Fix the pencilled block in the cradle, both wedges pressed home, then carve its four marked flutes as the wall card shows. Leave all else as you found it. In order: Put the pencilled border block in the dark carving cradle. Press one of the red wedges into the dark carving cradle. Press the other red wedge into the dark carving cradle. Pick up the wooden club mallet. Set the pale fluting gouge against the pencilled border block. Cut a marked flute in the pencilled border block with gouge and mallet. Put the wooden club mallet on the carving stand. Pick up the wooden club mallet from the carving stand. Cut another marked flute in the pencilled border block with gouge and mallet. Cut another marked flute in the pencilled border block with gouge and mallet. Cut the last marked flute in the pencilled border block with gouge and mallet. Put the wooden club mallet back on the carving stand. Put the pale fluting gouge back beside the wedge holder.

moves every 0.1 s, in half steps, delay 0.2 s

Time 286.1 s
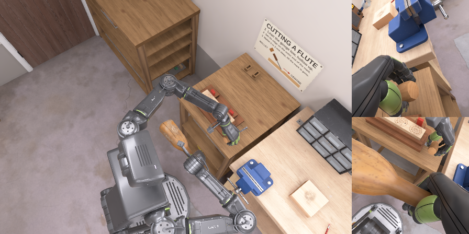C565 R507813335460591499572532562000t513550618i520540621m505535617r489544618l473546608e558778264 L561840369493600499424495565027t489476619i522437623m506430625r489425622l473429609e482777421

L512526493
L507516496
L503506496501500497500
L499498498
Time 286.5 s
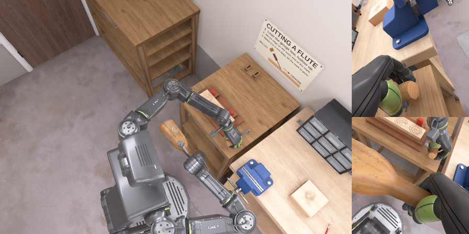C565 R507813335460591499572532562000t513550618i520540621m505535617r489544618l473546608e558778264 L566848368494600500424496565027t489476619i522437623m506430625r489425622l473429609e486782418

L497496499502500499500
hold
L498498496
L498502496
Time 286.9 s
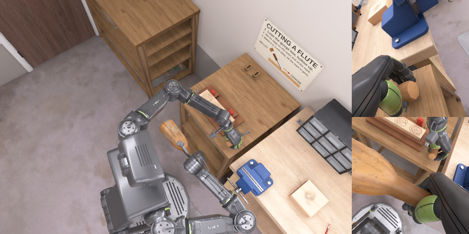C565 R507813335460591499572532562000t513550618i520540621m505535617r489544618l473546608e558778264 L566850368495600501424496565027t489476619i522437623m506430625r489425622l473429609e486782417

L498508496
L499512498
L499514498
Rt509530482i497476483 L499510498
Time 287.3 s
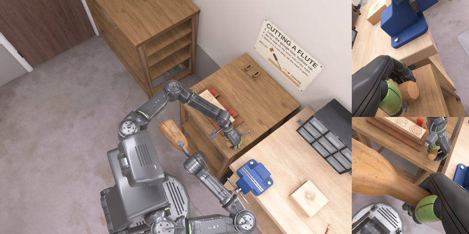C565 R507813335460591499572532562000t513550618i520540621m505535617r489544618l473546608e558778264 L566851368495600501424496565027t489476619i522437623m506430625r489425622l473429609e486783417

L496506497
hold
Lt510475495i499509498m500507498r500503500l501502500
Lt503491499i500503499m500503499r500501500l500501500
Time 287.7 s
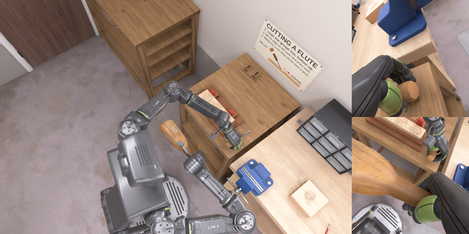C565 R507813335460591499572532562000t513550618i520540621m505535617r489544618l473546608e558778264 L566853368496600501424496565028t489476619i522437623m506430625r489425622l474429609e486784417

L499498498t500501500i500499500m500499500r500499500l500499500
Lt500503500i500497500m500497500r500497500l500497500
Lt500504500i500495500m500495500r500495500l500495500
Lt512517503i500481501m499484500r500485500l498483500
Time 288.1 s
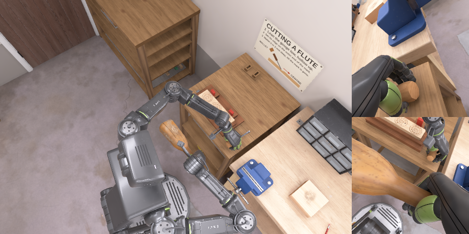C565 R507813335460591499572532562000t513550618i520540621m505535617r489544618l473546608e558778264 L566854368496600501424496565030t488477619i522436624m506429625r489424622l474428609e486785417

Lt519514504i499484501m499489500r499490500l499488500
Lt520508504m499494500r499498499
Lt513500502i499497500m499500500l500499499
Lt507498501m499500500l499497499
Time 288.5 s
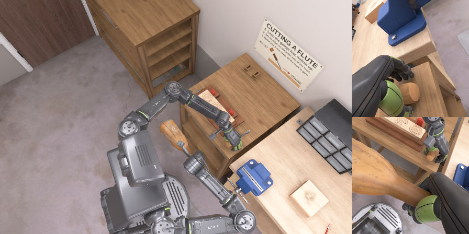C565 R507813335460591499572532562000t513550618i520540621m505535617r489544618l473546608e558778264 L566854368495600501424496565059t500491622i522419625m505416625r489412622l472412610e486785417

Lt504498500l499498499
L499496498500504500500l499497499
L501496502501508497500t502500500l499497499
L504498503501512497500l499496499
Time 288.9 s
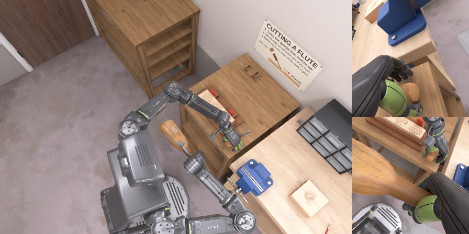C565 R507813335460591499572532562000t513550618i520540621m505535617r489544618l473546608e558778264 L566854368495600501424496565060t513491624i521416625m504416625r488415621l473416611e486785416

L505498504500514496500
L505498504500518496500
L506498506502520495500l499497499
L508498507502522495500
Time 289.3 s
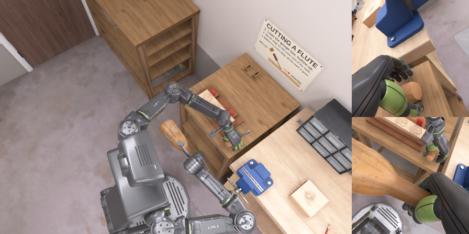C565 R507813335460591499572532562000t513550618i520540621m505535617r489544618l473546608e558778264 L567854369497600501430497571060t515491624i521416625m504416625r488415621l473415611e487786416

L509498509502524495500
L509498509501526493500
L509498509501526493500e515506485
L503498505501516497500l499497499
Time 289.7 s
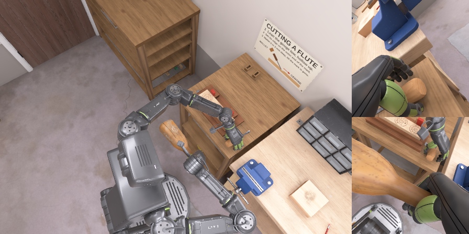C565 R507813335460591499572532562000t513550618i520540621m505535617r489544618l473546608e558778264 L569854371501600502442499582060t515491624i521416625m504416625r488415621l473416611e488788414

L500496500502506499500
hold
Ll499497499
Lt500495500i500504500m500505500r499505500l499498498
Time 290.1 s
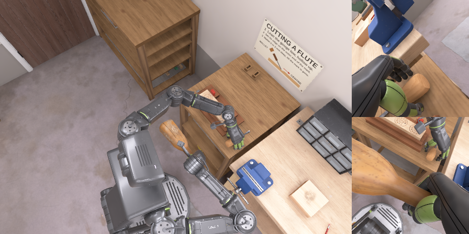C565 R507813335460591499572532562000t513550618i520540621m505535617r489544618l473546608e558778264 L571854372505600502453501588060t515491624i521416625m504416625r488415621l473416611e489789413

L500498500t501486499i500507500m500504499l499501498
L499498503500502500500t500495500i500505500m500504500r500504500l500498499
Lt500496500i500505500m500505500r500505500l500503500
L497498499t499498500i500505500r500505500l500504500
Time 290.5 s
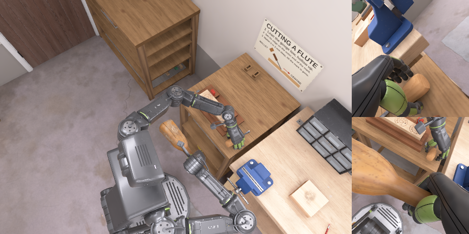C565 R507813335460591499572532562000t513550618i520540621m505535617r489544618l473546608e558778264 L571854372505600502453500588051t515485624i521420625m504419625r487419621l473417610e490789412

Lm500505500r500505500l500503500
Lt500497500i500504500m500505500r500505500l500503500
Lt500497500i500504500m500505500r500505500l500504500
Lt500501500i500504500m500505500r500505500
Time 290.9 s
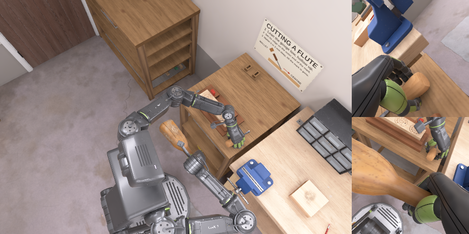C565 R507813335460591499572532562000t513550618i520540621m505535617r489544618l473546608e558778264 L571854373505600502454501589040t515481624i521426625m504425625r487424621l473420609e490789412

Lt500502500i500499500m500505500r500505500l500503500
Lm500505500r500505500l500504500
Lt500498500i500501500m500501500r500504500l500506500
Lt502476495i500513498m500505498l500508500
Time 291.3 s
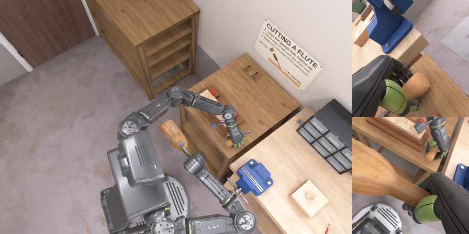C565 R507813335460591499572532562000t513550618i520540621m505535617r489544618l473546608e558778264 L571854373505600502454501589037t515482624i521429625m504431625r487431621l473424610e490789412

Lt505457484i499523493m500510495
Lt506449475i499528490m500515494
Lt506451476i499529489m501516493r501508498
Lt506451475i500531488m501519493l499503500
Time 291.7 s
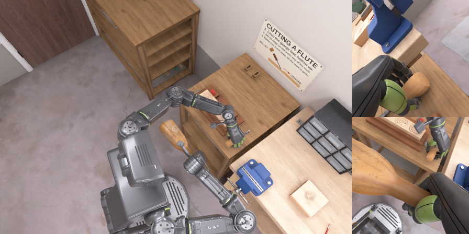C565 R507813335460591499572532562000t513550618i520540621m505535617r489544618l473546608e558778264 L571854373505600502454501589033t515478624i521430625m504431625r487434622l473432610e490789412

hold
hold
hold
L498496496t505451476i489525490m501516494
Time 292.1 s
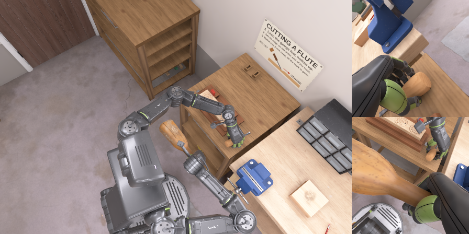C565 R507813335460591499572532562000t513550618i520540621m505535617r489544618l473546608e558778264 L571854373505600502454501589031t516478624i529432625m504432625r488435622l472435610e490789412

L498492496t503457482i489522492m501514495r500507498
L499486498t503462485i492521493m501513495r500506498
L499480498t501462485i498521493
L497478499r501506498
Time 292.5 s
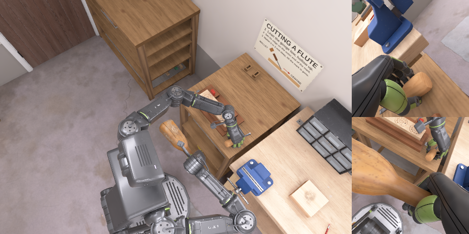C565 R507813335460591499572532562000t513550618i520540621m505535617r489544618l473546608e558778264 L571854373505600502454500589032t517478624i522431625m504432626r487435622l472435610e489789412

L497480499
L499484498t500460483i499523492m500514494
L498488496t501455480i499525491m500516494
Lt502451476i499528489m501517493r501506498
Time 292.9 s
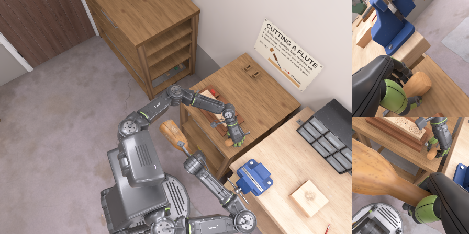C565 R507813335460591499572532562000t513550618i520540621m505535617r489544618l473546608e558778264 L571850373505600502454501589032t518478624i521431625m504432626r487437621l472435610e489787413

Lt502450474i499529488m501518492
hold
hold
L499496498t503452477i493526490m500518493r500505499
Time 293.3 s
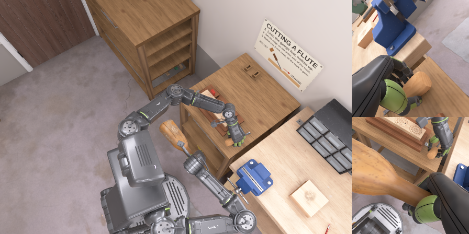C565 R507813335460591499572532562000t513550618i520540621m505535617r489544618l473546608e558778264 L571849373505600502454501589031t517478624i524431625m505431626r488437621l472435610e489787413

L499494498t503454479i492525491m500517493
L498490496t503456480i494524491
L495488496t503457481i499524492
L495486496t502458482i501523492
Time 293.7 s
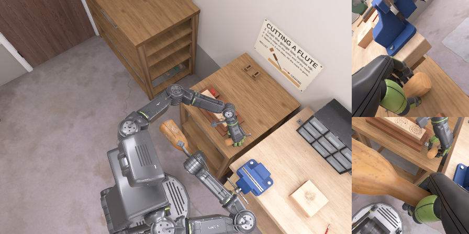C565 R507813335460591499572532562000t513550618i520540621m505535617r489544618l473546608e558778264 L571849373505600502454500589031t515478624i521431625m504431626r487437621l472435610e489787413

L495486496m502516493
L496486497
L496488497t502459483
Rt508530481i497477484 L498490496
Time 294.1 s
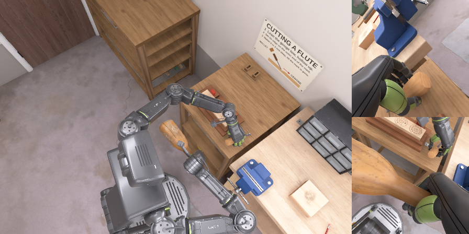C565 R507813335460591499572532562000t513550618i520540621m505535617r489544618l473546608e558778264 L571847372505600502454501589032t516478624i521431625m504431626r487437621l472435610e489786414

L498492496t501460483i499522492
hold
Li499522493
Lt501460484
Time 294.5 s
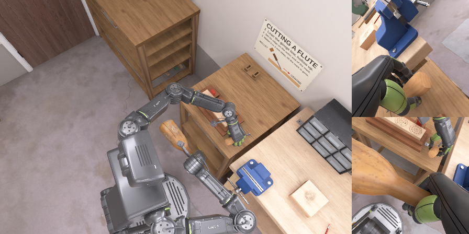C565 R507813335460591499572532562000t513550618i520540621m505535617r489544618l473546608e558778264 L570845372505600502454501589032t516478624i521431625m505431626r488437621l472435610e489785414

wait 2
L498498496501496497500
L498498496504492495500
L499500498507486492500
L502502499509480488500
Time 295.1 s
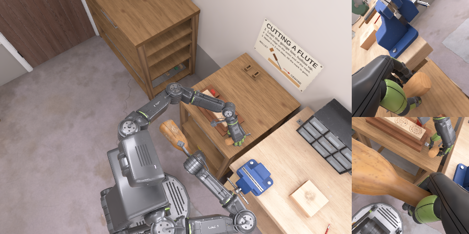C565 R507813335460591499572532562000t513550618i520540621m505535617r489544618l473546608e558778264 L570845372505600502453501588032t515478624i521431625m505431626r488437621l472435610e488785415

L502510499511476487500
L503514496511474487500e495486507
L503512496508480489500e497490504
L501508497503490494500e498498501
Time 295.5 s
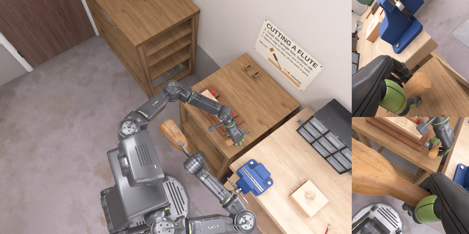C565 R507813335460591499572532562000t513550618i520540621m505535617r489544618l473546608e558778264 L571847373512599510441499581032t515478624i521431625m505431626r488437621l472435610e486784417

L498504496501496497500e502500499
hold
hold
hold
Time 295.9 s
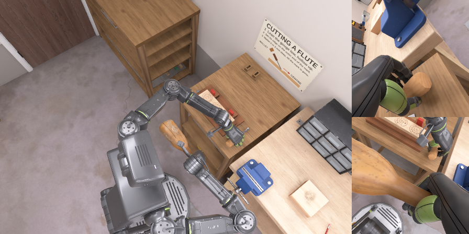C565 R507813335459591499572532562000t513550618i520540621m505535617r489544618l473546608e558778264 L572850373515598514434499575032t515478624i521431625m505431626r488437621l472435610e485782418

L499502498
L499510498
L498514496
L496514497
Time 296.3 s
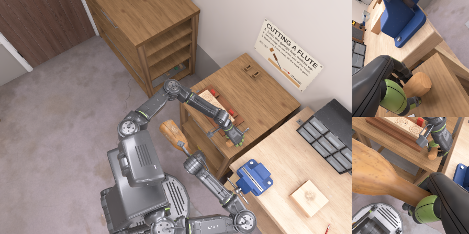C565 R507813335460591499572532562000t513550618i520540621m505535617r489544618l473546608e558778264 L572850373516598514434500575032t515478624i521431625m505431626r488437621l472435610e485782418

L496512497
L499506498
hold
L498498496t499469490i499516495m500512495r501503499
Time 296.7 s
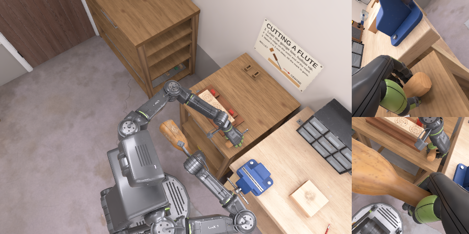C565 R507813335460591499572532562000t513550618i520540621m505535617r489544618l473546608e558778264 L572854373515598514434500575032t515478624i521431625m505431626r488437621l472435610e485784417

Lt499489498i500506499m500504499r500501500
Lt500501500i500499500m500499500r500499500l500499500
Lt501503500i500497500m500497500r500497500l500496500
Lt501504499i500495500m501495500r500495500l500494500
Lt500514499i500483500m500484499r500481500l499481500
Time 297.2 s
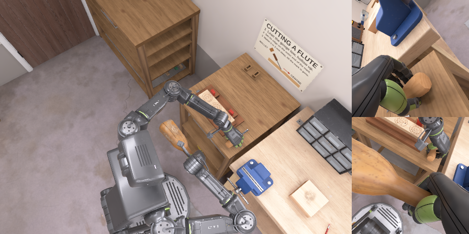C565 R507813335460591499572532562000t513550618i520540621m505535617r489544618l473546608e558778264 L572854373516598514434500575035t515480624i521431625m504430626r488437621l472435610e485784417

Lt500512500i500486500m500487499r500484500l500484500
L499496498t499506500i500493500m499492499r500487500l501490499
Ll501495499
Lt500498500
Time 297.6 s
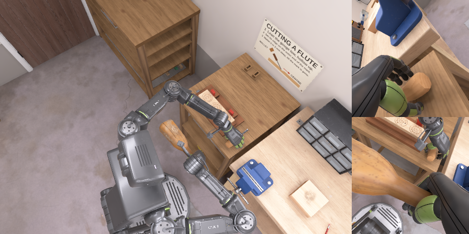C565 R507813335460591499572532562000t513550618i520540621m505535617r489544618l473546608e558778264 L572854373516598514434500575060t515492624i521416625m505417625r488421622l472418610e485784417

Lr500499500
L496496497499502503500m500501500
L496496497497504504500
L498496496496506505500
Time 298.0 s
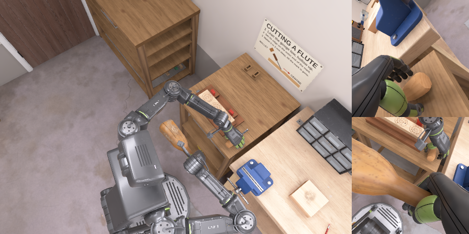C565 R507813335460591499572532562000t513550618i520540621m505535617r489544618l473546608e558778264 L572854373516598514434500575061t515491624i521416626m504415625r487416622l473413609e485784417

L496498497495506507500
L496498497493508508500
L496498497491510509500
L496498497491512509500
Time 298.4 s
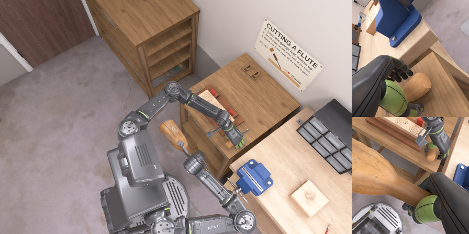C565 R507813335460591499572532562000t513550618i520540621m505535617r489544618l473546608e558778264 L571854372512599511437499577060t515491624i521416626m504416625r487415622l473413609e486785417

L495498496491512509500
L495498496494508506500
hold
L499496498500500500500
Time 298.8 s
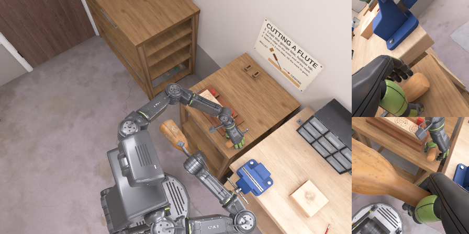C565 R507813335460591499572532562000t513550618i520540621m505535617r489544618l473546608e558778264 L571854372506600504443500582060t515491624i521416626m504416625r487415622l473413609e487788415

hold
Lt500495500i500504500m500505500r500505500l500505500
L499498498
L500500500t500494500i500505500m500505500r500505500l500505500
Lt500495500i500505500m500505500r500505500l500505500
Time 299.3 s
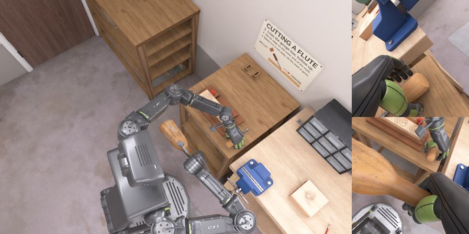C565 R507813335460591499572532562000t513550618i520540621m505535617r489544618l473546608e558778264 L570854372505600502444501583058t515490624i521417626m504417625r487417622l473415609e488788414

Lt500496500i500505500m500505500r500505500l500505500
L499498498t500496500i500505500m500505500r500505500l500505500
Lt500496500i500506500m500505500r500505500l500505500
Li500506500m500505500r500505500l500505500
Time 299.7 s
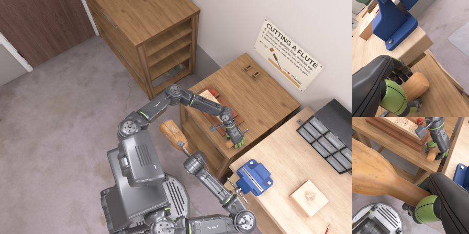C565 R507813335460591499572532562000t513550618i520540621m505535617r489544618l473546608e558778264 L571854372505600502444501583045t515483624i521424626m504424625r487424622l473422609e488788414

Lt500497500i500506500m500505500r500505500l500505500
Lt500501500i501500500m500505500r500505500l500505500
Lm500505500r500505500l500505500
Lt500491499i500506499m500501500r500505500l500505500
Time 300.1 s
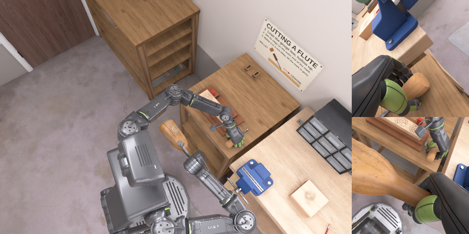C565 R507813335460591499572532562000t513550618i520540621m505535617r489544618l473546608e558778264 L571854372505600502444501583036t515481624i521429626m504430625r488430622l473428609e488788414

Lt502475495i499514497m500504498
Lt503463488i499520494m500507496
Lt503462486i499521493m500509496r500506498
Lt503462486i499523492m501511496l500502500
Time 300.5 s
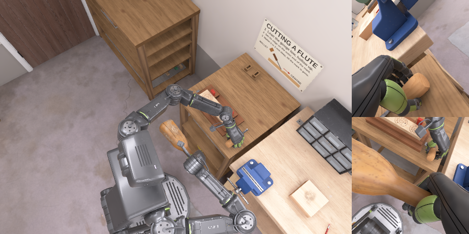C565 R507813335460591499572532562000t513550618i520540621m505535617r489544618l473546608e558778264 L571854372505600502444501583034t515480624i521430626m504432625r487436622l473434609e488788414

Li499524492m501512496
Lr501506498
hold
hold
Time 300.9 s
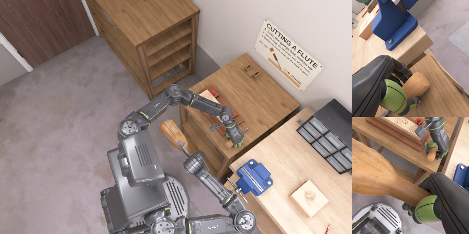C565 R507813335460591499572532562000t513550618i520540621m505535617r489544618l473546608e558778264 L571854372505600502444501583032t516478624i520430626m504432625r487436622l473436609e488788414

R502494499505498502500 L496488497
R506496499505496502500 L496478497
R511496499505494504500 L495462496
R512494498505494504500 L494450494e502470508
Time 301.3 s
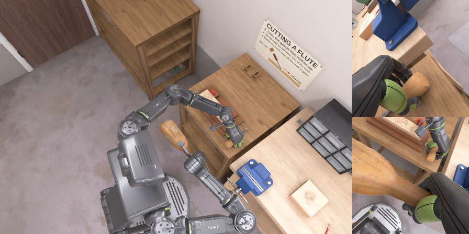C565 R507813335460592499571532562000t513550618i520540621m505535617r489544618l473546608e558778263 L571853372505600502444501583032t516478624i520430626m504432625r487436622l473437609e488788414

R512494498506494503500 L490438494
R508494498 L485432497499500503500
R504494498504498503500 L472436504497500504500
L461442512496502505500
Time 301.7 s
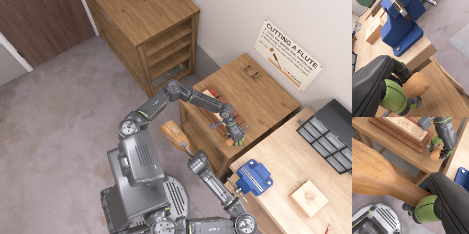C565 R510813335459591498568532566000t513550618i520540621m505535617r489544618l473546608e559778260 L569842372505600502444501583032t516478624i520430626m504432625r487437622l473437609e487782417

L448452521493502508500
L439460530492502511500
L432468539492502511500
L428472543491502512500t501462486e447486528
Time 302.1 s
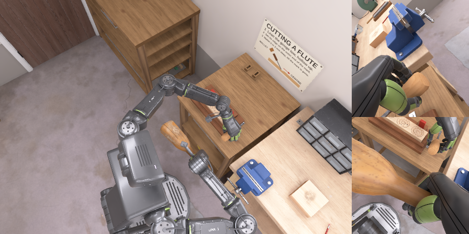C565 R510813335459591497568532566000t513550618i520540621m505535617r489544618l473546608e559778260 L560831375500600498445501583032t516478624i520430626m504432625r487437622l473437609e480777422

L427480546490502515500
L428482548490502515500
L433484548490502515500
L434486547491502514500
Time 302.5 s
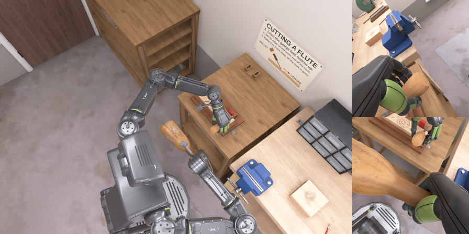C565 R510813335459591497568532566000t513550618i520540621m505535617r489544618l473546608e559778260 L545826385491599491446502584032t516478624i520430626m504432625r487436622l473437609e468775429

L436488546491502514500
L435492544491502514500
L446498538492502511500
L457506530493502508500e475496504
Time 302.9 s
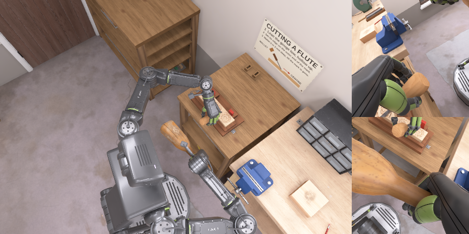C565 R510813335459591497568532566000t513550618i520540621m505535617r489544618l473546608e559778260 L531824395481597485447503585032t516478624i520430626m504432625r487436622l473437609e457775432

L471512518497502506500
L480512509
L486510503499500503500
L492506502
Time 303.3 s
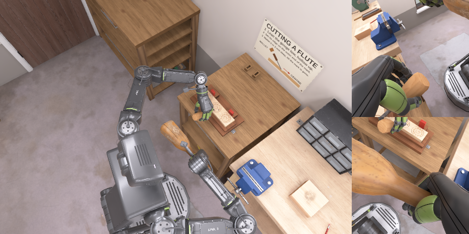C565 R510813335459591497568532566000t513550618i520540621m505535617r489544618l473546608e559778260 L522826402475595481448504585032t516478624i520430626m504432625r487436622l473437609e450774433

L496502500
hold
hold
Ri497478485 Lt500462486m500511497r501505499
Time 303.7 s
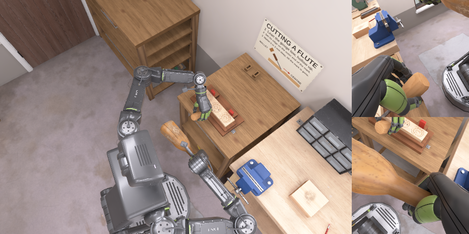C565 R510813335459591497568532566000t513550618i520540621m505535617r489544618l473546608e559778260 L521828402474595480448504585032t516478624i520430626m504432625r487436622l473437609e449775434

hold
L500496496
hold
Lt502463486m501511496r500507498
hold
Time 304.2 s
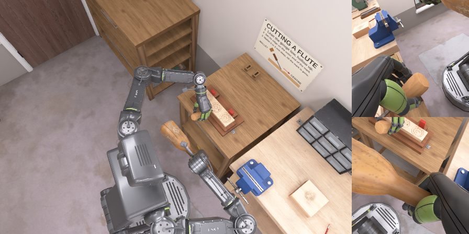C565 R510813335459591497568532566000t513550618i520540621m505535617r489544618l473546608e559778260 L521828402474595480448504585032t514478624i520430626m504432626r488435622l473437609e449775434

hold
L498496496502498499500
L498498496
L496500497504496498500
L496502497504496498500
L498504496
